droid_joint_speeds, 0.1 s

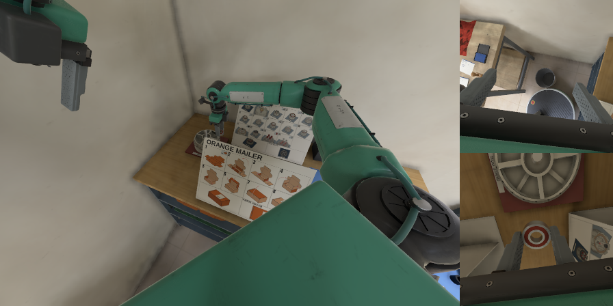R joints 86 44 -96 83 -92 81 0, 670 -296 166, 0 0 -100, 64 -77 0, 38. L joints 151 15 -106 106 134 -115 -66, 379 99 589, 10 59 -80, 64 -66 -40, 110. Torso joints 776. Base. Head -30 49. Camera 123 -41 684, 57 -33 -75, -50 -87 0

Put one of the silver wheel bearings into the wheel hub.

[-0.03, -0.63, 0.06, -0.94, 0.06, 0.05, 0.20, 0.74, 0.01, 0.00, 0.00, 0.00, 0.01, 0.00, 0.01, 0.00, 0.000, 0.000, 0.000, 0.00, 0.00, 0.00]
